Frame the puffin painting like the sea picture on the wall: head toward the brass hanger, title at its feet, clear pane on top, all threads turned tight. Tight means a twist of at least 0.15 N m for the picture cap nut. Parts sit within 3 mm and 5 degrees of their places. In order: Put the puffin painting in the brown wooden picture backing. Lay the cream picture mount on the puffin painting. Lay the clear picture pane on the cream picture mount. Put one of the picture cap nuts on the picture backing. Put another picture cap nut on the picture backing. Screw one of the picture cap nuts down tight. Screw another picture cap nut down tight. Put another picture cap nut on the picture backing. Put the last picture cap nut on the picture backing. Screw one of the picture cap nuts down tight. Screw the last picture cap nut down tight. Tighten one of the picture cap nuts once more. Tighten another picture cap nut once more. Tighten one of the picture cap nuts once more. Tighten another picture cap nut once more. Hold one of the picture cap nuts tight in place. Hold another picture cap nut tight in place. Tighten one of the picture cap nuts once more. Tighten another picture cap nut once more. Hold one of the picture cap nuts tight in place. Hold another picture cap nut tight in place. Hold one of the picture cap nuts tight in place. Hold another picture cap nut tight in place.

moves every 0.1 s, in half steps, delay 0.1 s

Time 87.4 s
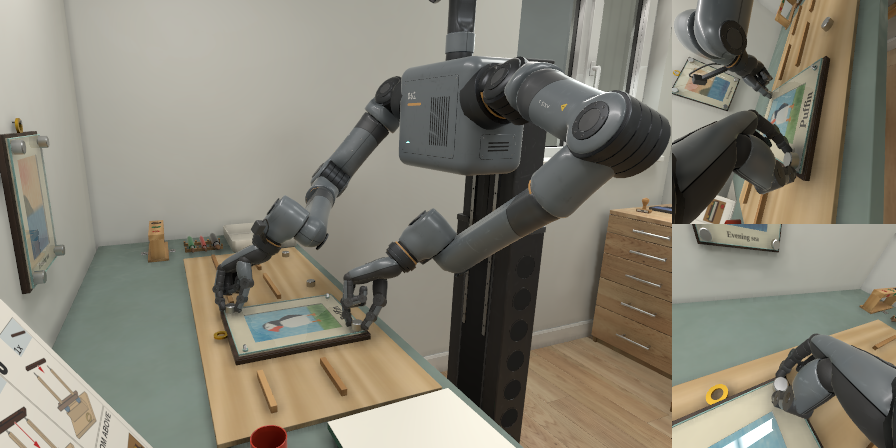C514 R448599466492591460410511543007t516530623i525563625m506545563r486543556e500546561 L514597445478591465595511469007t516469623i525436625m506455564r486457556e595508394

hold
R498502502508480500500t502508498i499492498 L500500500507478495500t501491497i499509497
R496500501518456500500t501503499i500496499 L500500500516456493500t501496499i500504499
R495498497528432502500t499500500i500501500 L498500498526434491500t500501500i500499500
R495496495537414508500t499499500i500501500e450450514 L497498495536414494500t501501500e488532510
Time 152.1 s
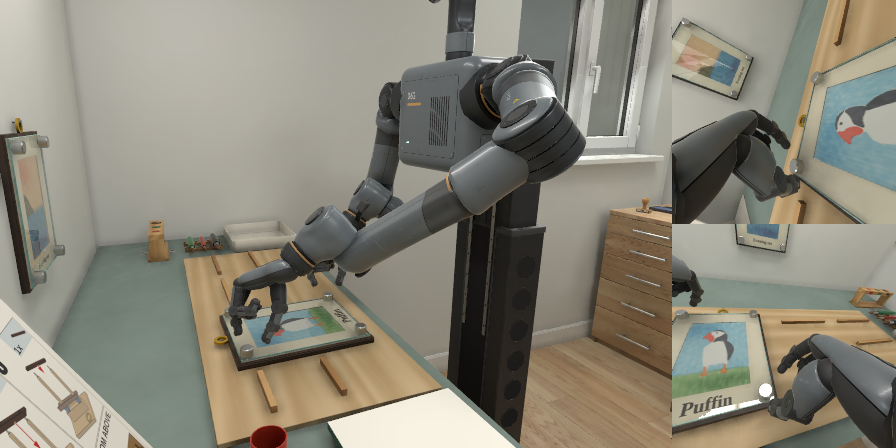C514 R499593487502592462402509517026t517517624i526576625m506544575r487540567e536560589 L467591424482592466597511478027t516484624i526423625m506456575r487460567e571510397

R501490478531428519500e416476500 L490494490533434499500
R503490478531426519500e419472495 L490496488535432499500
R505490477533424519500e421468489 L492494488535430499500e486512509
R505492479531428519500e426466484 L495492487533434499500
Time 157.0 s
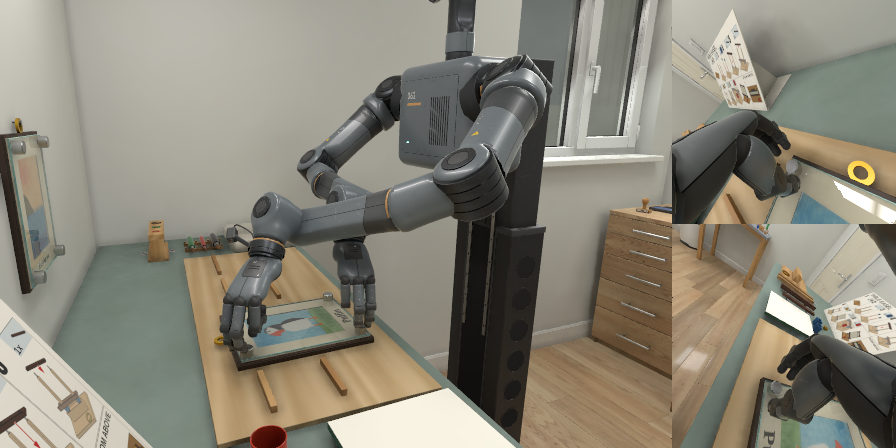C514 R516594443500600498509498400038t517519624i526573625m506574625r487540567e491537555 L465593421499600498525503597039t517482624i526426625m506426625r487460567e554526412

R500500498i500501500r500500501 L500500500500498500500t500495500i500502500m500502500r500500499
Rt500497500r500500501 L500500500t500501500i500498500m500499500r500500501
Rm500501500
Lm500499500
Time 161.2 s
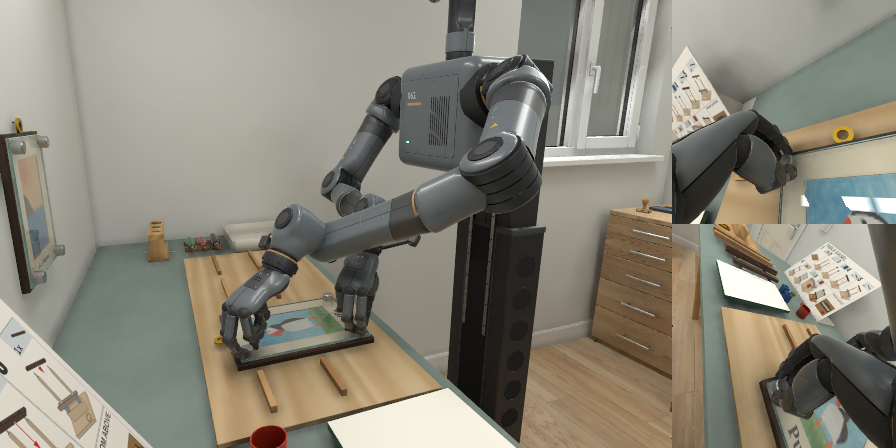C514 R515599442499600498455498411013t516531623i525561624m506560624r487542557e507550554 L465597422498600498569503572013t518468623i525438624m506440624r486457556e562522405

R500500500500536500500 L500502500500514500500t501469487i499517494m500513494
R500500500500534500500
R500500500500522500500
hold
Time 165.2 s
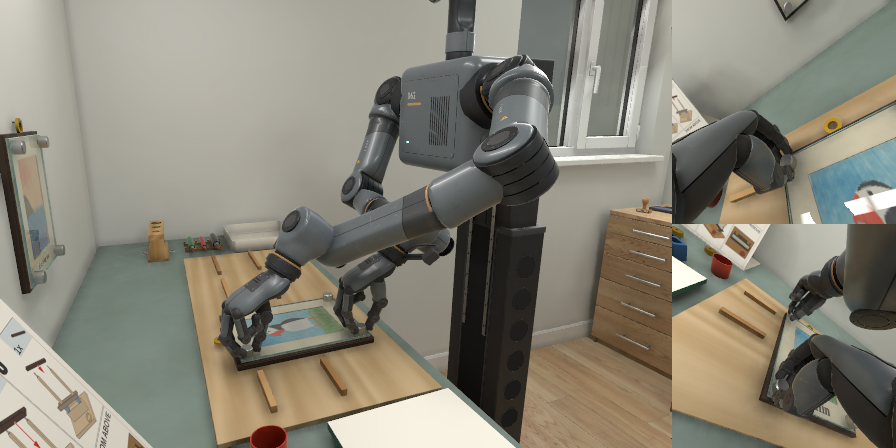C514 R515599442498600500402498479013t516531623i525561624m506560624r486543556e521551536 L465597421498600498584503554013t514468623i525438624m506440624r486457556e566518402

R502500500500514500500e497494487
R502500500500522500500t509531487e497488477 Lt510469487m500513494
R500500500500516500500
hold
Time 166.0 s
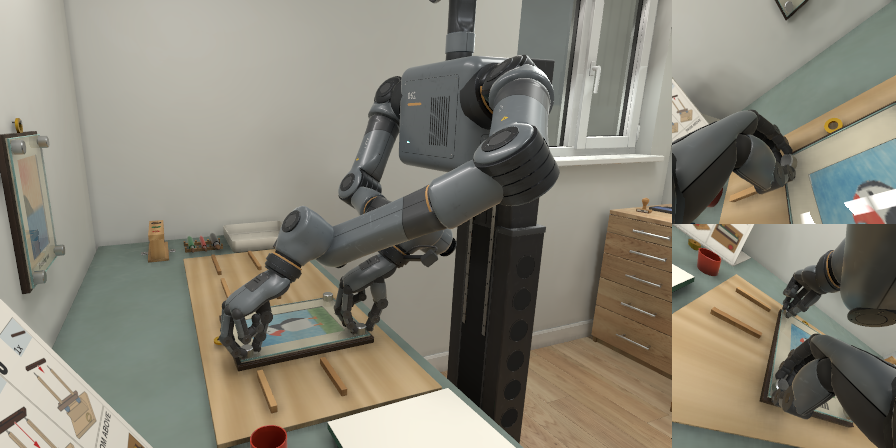C514 R515599442497600500401497485014t517531623i525561625m506561624r486543556e519549533 L465597421498600499583503555013t515468623i525437625m506440624r486457556e566519402

R500498500500486500500t499499500m500501500e476490505 L500502502500494500500t500501500i500499500m500499500
R500500500500492500500t500498500i500501500m500501500e475488501 L500502500500496500500t501501500i500498500m500498500
R500500500500496500500t500498500i500502500m500502500e480490500 Lt501502500i500498500m500498500
Rt500495500i501505500m500506500r500499502e486490499 L500500502500498500500t501505500i501495500m500494500r500501502
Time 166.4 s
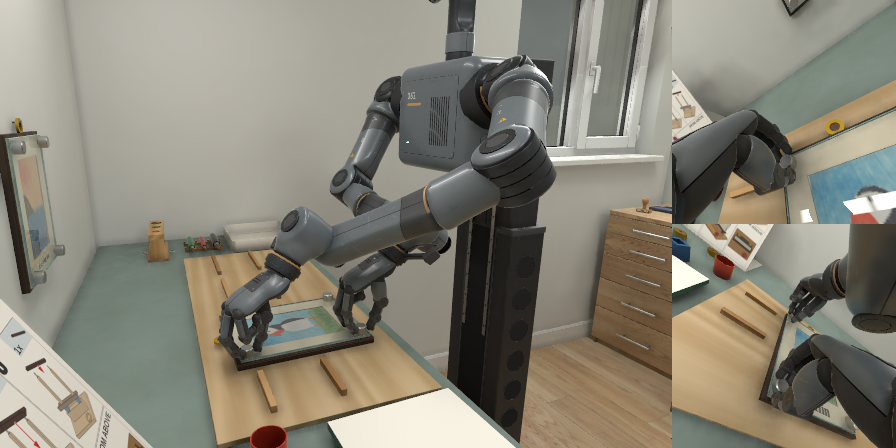C514 R515599442497600500403497477018t516528623i525563625m506563625r486543556e514547534 L465598421498600498581503558018t515471623i525435625m506438624r486457556e566519402

R500496500500498500500t500491500i501511499m500511499r500499505 L500498500t502511500i501491500m500488500r500501505
R500490500500496500500t500493500i501508499r500499505e484488499 L500492500t501509500i501493500m500490500r500501505
R502486500500496500500i500505500m500505500r500499505e478486497 L500484500500498500500t501504500r500501505
R500482500500494500500r500499505e482488500 L500478500m500499500r500501505
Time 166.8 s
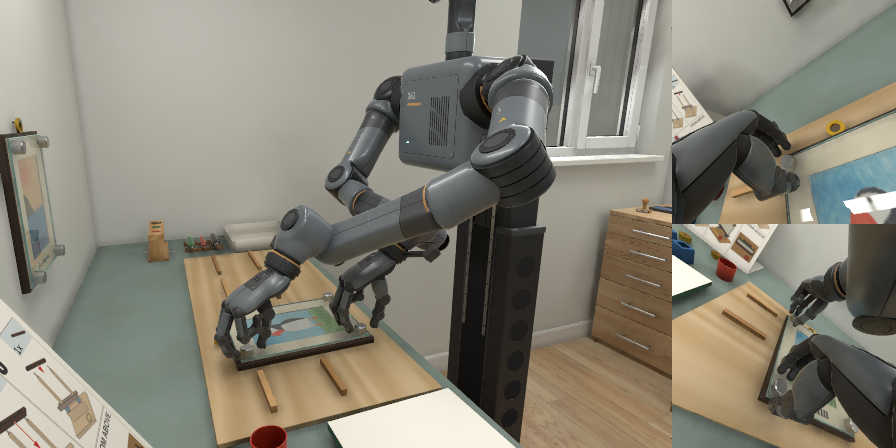C514 R515597442497600500403497474036t517521623i526573624m506573624r487542561e511545534 L465596422498600498581503559037t516480623i526427625m506427624r487458561e566519402

R497478503500490500500r500499505 L497478503500496500500r500501505
R489480522500476500500 L489480522500490500500
R480486545500462500500 L480486545500486500500
R471490565500450500500 L471490565498484500500e450516530
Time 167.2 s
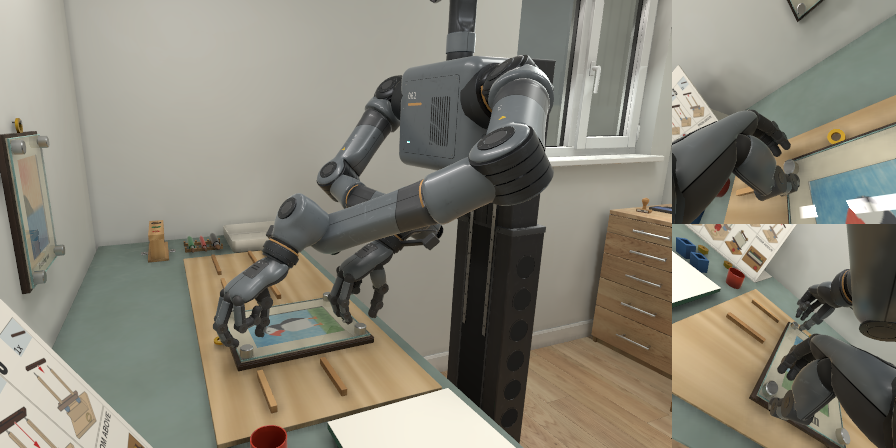C514 R515593444497600499406497465037t516520623i526574625m506574624r487540566e505543537 L465592423498600499578503562037t517480623i526426625m506427624r487459566e564518402

R467494575500442500500 L467492575498480500500e442518541
R467496577500438498500 L467494577498478500500e440524550
R469500575500436498500 L469498575500478500500e441526557
R471504576500436500500 L470502573500480502500e444524561
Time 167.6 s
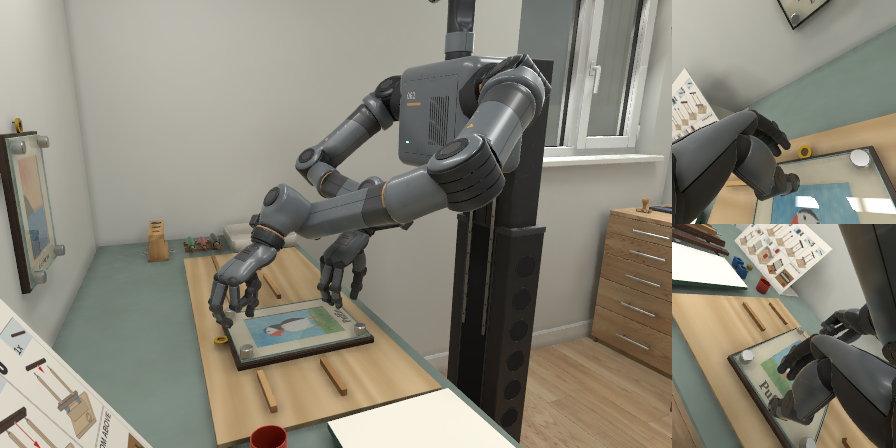C514 R507592461498600498434498425037t516520623i526573625m506574624r487540566e490536560 L457591441499600498567503574037t517480623i526426625m506427624r487459566e552523411

R469506575500440500500 L470504573500480502500e445520566
R471508565500448498500 L474508564500482500500
R476512552500456498500 L479510551500486500500
R482510535500470500500e489456532 L484508535500490500500
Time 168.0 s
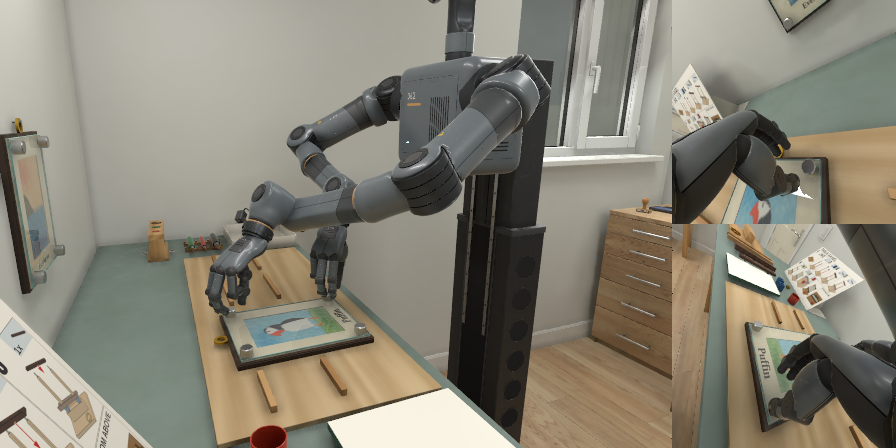C514 R501593476499600498471498404037t516520623i526573625m506574624r487540566e481521581 L451592456499600498555502583037t517480623i526426625m506427624r487459566e541528425

R489506520500482500500 L491506521500494500500
R495504511500490498500 L495504511500496502500
R499504506500494500500 L497502505
hold
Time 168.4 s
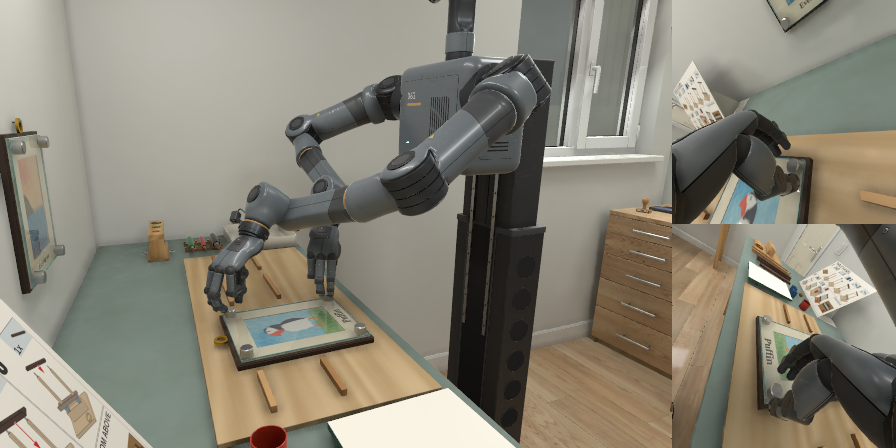C514 R499594481500600497484497401037t516520623i526573625m506574624r487540566e480514586 L449594460499600498551503586037t517480623i526426625m506427624r487459566e537529432

R498500502
hold
hold
hold
R500506500 L502506500
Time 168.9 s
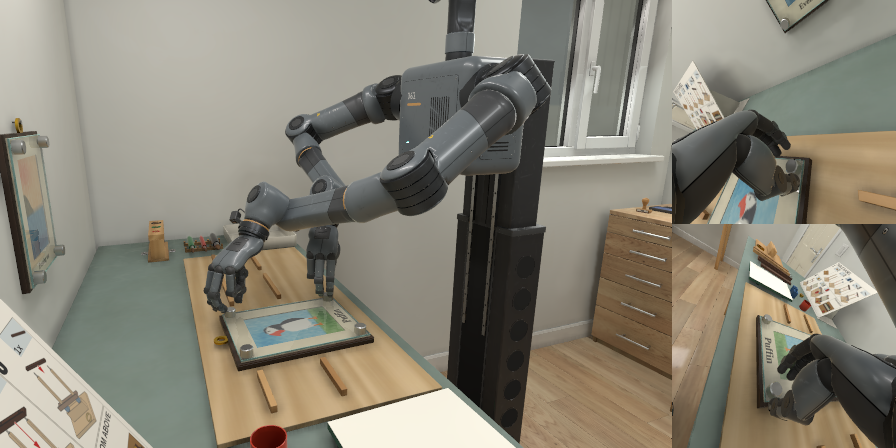C514 R499594481499600497485497401037t516520623i526573625m506574624r487540566e480514587 L449594460498600497551503586037t517480623i526426625m506427624r487459566e537529432

R500512500500500498500t500502500i500497500m500497500 L502512500t500497500i500503500m500502500
R500514500t500504500i500495500m500495500 L502514500t500495500i499505500m500504500
R500514500t500504500i500495500m500495500 L500514500i499505500m500504500
R500512500t500504500i500495500m500495500 L500512502t500496500i499505500m500504500
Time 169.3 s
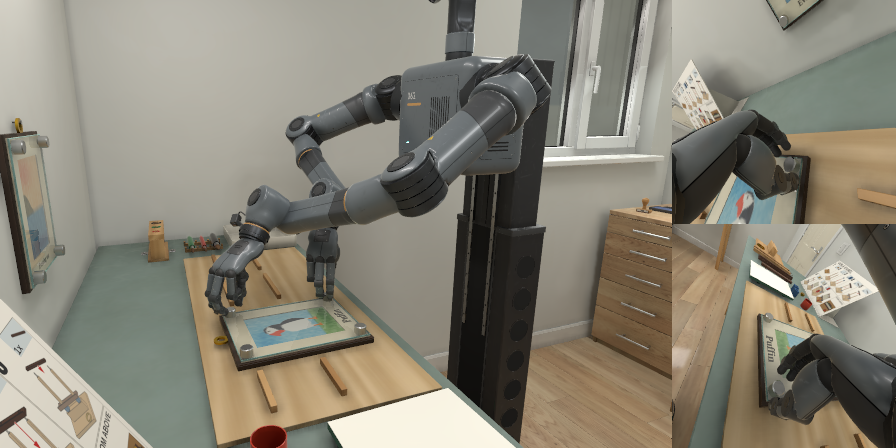C514 R499597481500600498485498401033t517521623i526571625m506571624r487540566e480515586 L449596460498600497551503586032t517478623i526429625m506429624r487459566e537530433

R500508500t500503500i500495500m500495500 L500508502t500496500i499506500m500504500
Rt500503500i500495500m500495500 Li499506500m500504500
Rt500503500i499495500m500495500 Lt500496500i499506500m500504500
Rt500503500i499495500m500495500 Lt500496500i499506500m500504500
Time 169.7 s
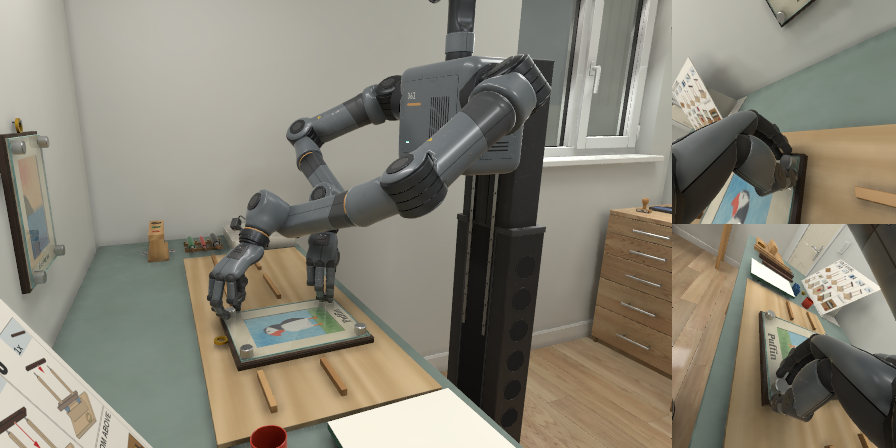C514 R499598481500600498485498401024t517525623i525566625m506566625r487540566e481516586 L449598460499600497551503586023t517473623i525435625m506433624r487459566e537530434

Rt500504500i500499500m500495500 Lt500499500i500501499m500504500
Rt500504500m500495500 Lt500501500i500500499m500504500
Rt501505499i500495499m500497499 Lm500505500
Rt502517495i499488496m500493496r500500498 Lt501492498i499506499m500502499
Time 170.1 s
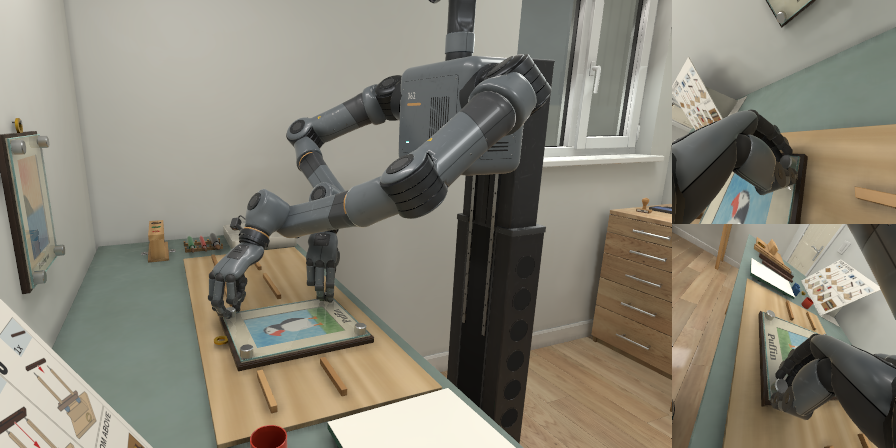C514 R499598481500600498485498401017t517528624i525563625m506560625r487540566e481516586 L449598460498600497551503586018t517472624i525437625m506438625r487459566e537530434

Rt503523492i499485495m500490494r500500497 Lt502480494i499512497m500507496r500500498
Lt503475492i499514496m500510495r500500497
Rt502523492i499486495m500489495r500500497
Ri499485495r500500497 L502498500t503477492i499513495r500500497
Rt502523492 Lt503477492i499514495r500500497
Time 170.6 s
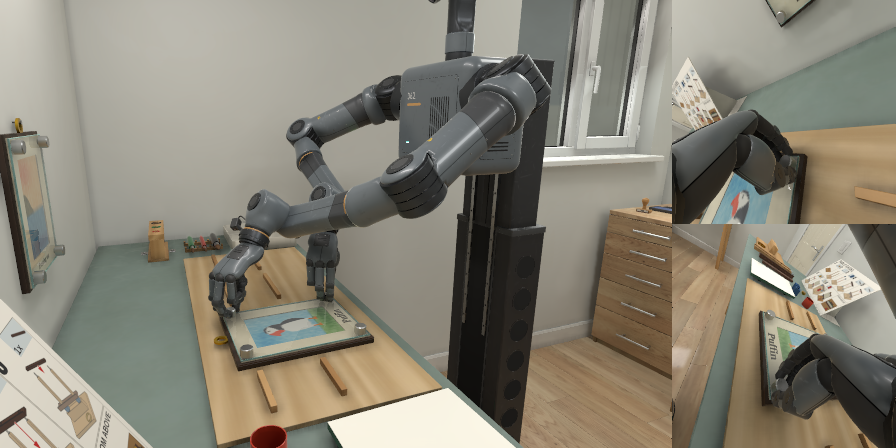C514 R499599481500600498485498401014t517530623i525561625m506559624r487540563e481517586 L449598460498600497551503586014t516470623i525439625m506439624r487459564e537530434

Rt503524492r500500497 Lt503476491m500510495
Rt503522492i499486495 Lr500500497
Lt503475491i499515495m500511495
R500498500500502500500r500501498 L500498500500502498500i499515494r500499497
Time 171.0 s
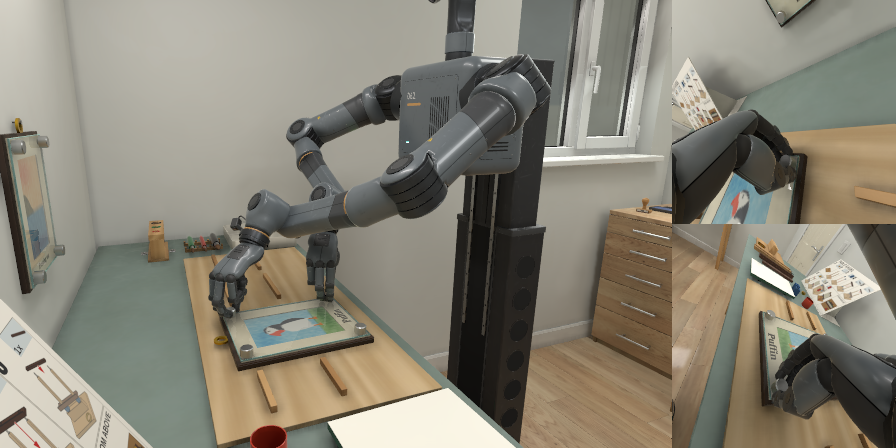C514 R499599481500600497485498401013t516530623i525561625m506559624r487541560e481517586 L449598460498600497551503586014t516469623i525439625m506439624r487459561e537531434

R500500500500514500500 L502498500500514498500t504474490i499516494
R500500500500528500500 L502500500500528500500t504473490r500499498
R500498500500536502500m500490496r500501499 L502500500500536500500m500512495r500499499e514486464
R500498500500538502500 L502500500502538500500t504471488i499517493m500512494r500499499
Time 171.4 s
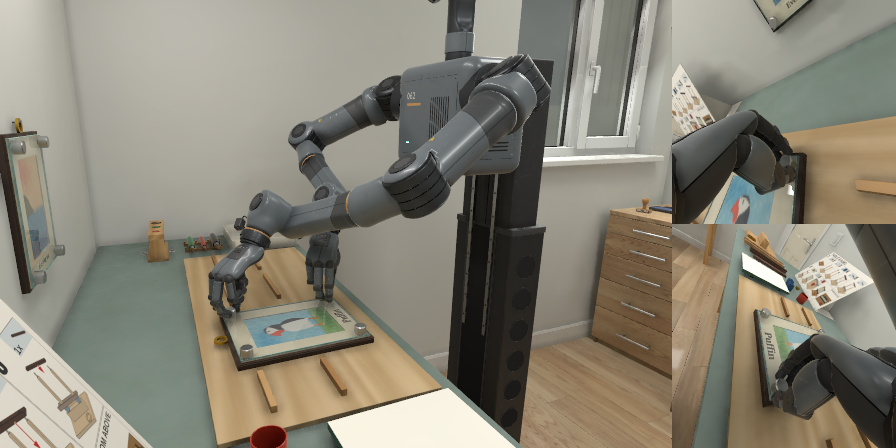C514 R499599481500600497474498403013t516530623i525561625m506559624r487541558e483520587 L449598460499600498560503580013t517469623i525439625m506439624r487458557e538530431

R500498500502538500500e515530495 L502500500502536500500t503469487i498519493m500513494
R500498500502534500500t506524492i499486495m500489495r500501499 L502500500500534500500t503469487
R500498500500520500500t507527490i499484494m500487494 L502500500500522498500i498519492
hold
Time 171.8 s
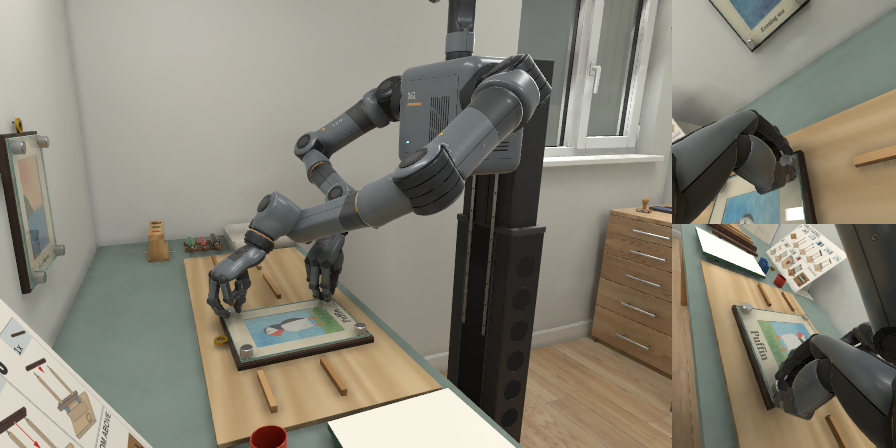C514 R499599481499600498449498414013t515530623i525560625m506559624r486543557e487528587 L449598460498600498580503560013t517469623i525439625m506440624r486457557e542527424

Rt506529489i499483494 L500500498500500500500
Rt506531488i499483493m500487493
Rt506532487i499482493m500486493
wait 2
R500498500500502500500
R500498500500510500500 L502500500500508500500
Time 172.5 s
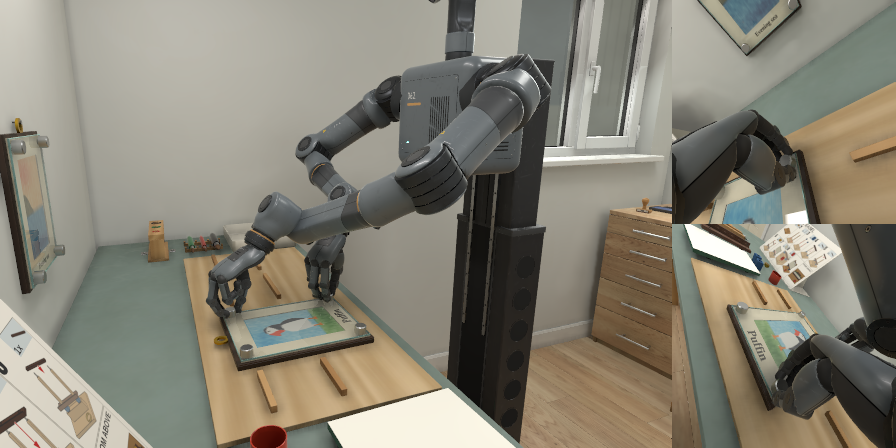C514 R499599481499600498447498416013t516530623i525560625m506558624r486543556e487528586 L449598460498600499582502558013t517469623i525439625m506440624r486457557e542527423

R500498500500522500500 L502500500500522500500
R500498500500530500500 L502500498500534500500
R500500500500534500500e514526483 L502500498500538500500
R500500500502528500500 L500500500500538500500
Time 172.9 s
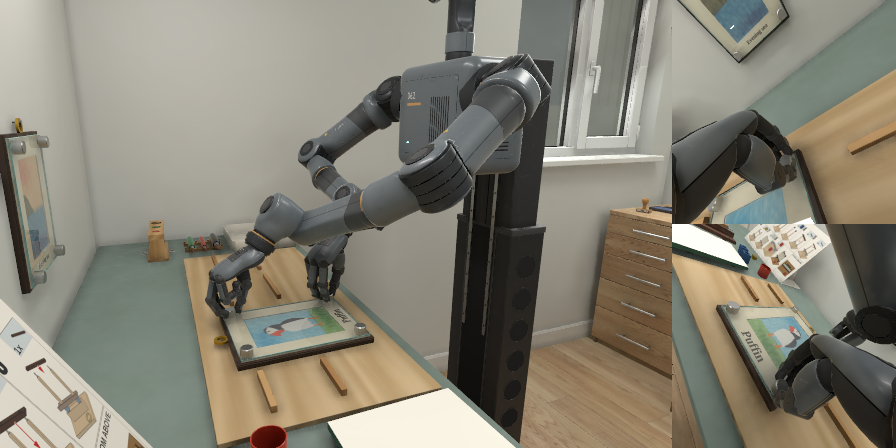C514 R499599481499600498435497424013t514530623i525560625m506559625r486543556e490532585 L449598460498600499589503545013t517469623i525439625m506440624r486457557e544525420

Rt509532486 L500500500500538498500e507476477
R500500500500504500500 L502500498500528498500
L502500500500514500500
hold
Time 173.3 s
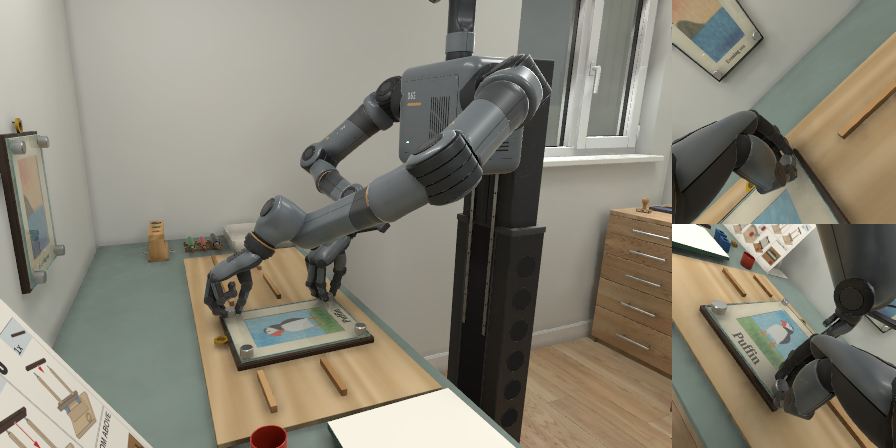C514 R499599481498600498426498433013t515530623i525560625m506559625r486543556e491535583 L449598460498600499598502522013t518469623i525439625m506440624r486457557e545521416

hold
R500498500500510500500 L500500500500510500500
R500498498500520500500t509532486 L500500500500522500500
R500498498502526500500 L502500500500526500500
